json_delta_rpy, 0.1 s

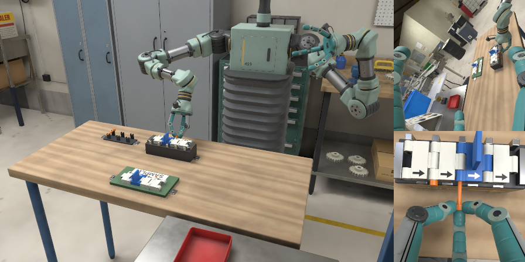R 509 -239 955, 50 2 -86, -40 -88 -25, 3, tips 0 -13 146, 10 6 146, -3 2 145. L 377 220 1321, 49 -86 -12, -83 -42 -37, 142, tips 0 82 147, 71 -41 147, -71 -41 147. Base. Camera 1649 290 1571, -84 -33 -43, -36 93 -1

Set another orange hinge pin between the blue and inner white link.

{"right": {"grip": 0.00, "thumb": {"thumb_x": 0.0, "thumb_y": -5.0, "thumb_z": 2.0}, "index": {"index_x": 5.0, "index_y": 4.5, "index_z": 3.0}, "middle": {"middle_x": -2.0, "middle_y": 0.5, "middle_z": 0.6}}}
